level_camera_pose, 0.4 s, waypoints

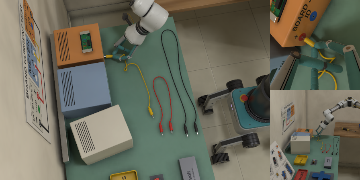R -118 1315 686, -58 81 -10, 80 59 14, 31, tips 0 53 155, 5 2 199, -7 2 200. Camera 1351, -2 93 37, 100 2 0
R470829421442581490580559514031t500500500i500500500m500500500

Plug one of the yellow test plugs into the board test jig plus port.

R467827420442581490580559514032i491497496m510497495
